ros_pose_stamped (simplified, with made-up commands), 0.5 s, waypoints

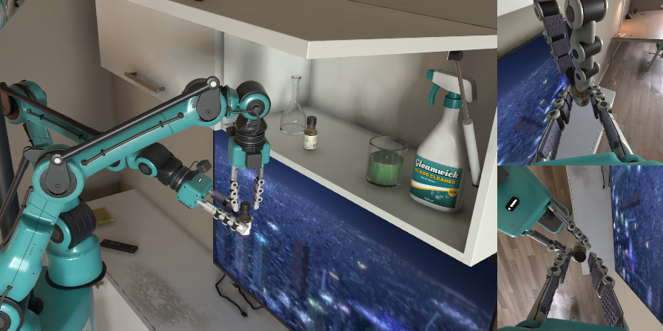R 544 45 1517, -5 11 -99, 91 41 0, 35. L 536 48 1459, 86 -13 -49, -15 -99 0, 30. Camera 706 -1082 2141, -13 90 -42, 99 15 3
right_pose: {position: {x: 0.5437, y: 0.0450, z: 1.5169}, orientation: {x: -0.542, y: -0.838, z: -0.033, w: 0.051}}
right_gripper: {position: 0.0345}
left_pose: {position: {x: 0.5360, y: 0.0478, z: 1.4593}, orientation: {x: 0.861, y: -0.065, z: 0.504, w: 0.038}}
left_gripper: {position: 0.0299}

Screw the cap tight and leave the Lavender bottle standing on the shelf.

right_pose: {position: {x: 0.5433, y: 0.0454, z: 1.5169}, orientation: {x: -0.112, y: -0.994, z: -0.002, w: 0.001}}
left_pose: {position: {x: 0.5358, y: 0.0476, z: 1.4599}, orientation: {x: 0.861, y: -0.062, z: 0.504, w: 0.035}}
left_gripper: {position: 0.0000}
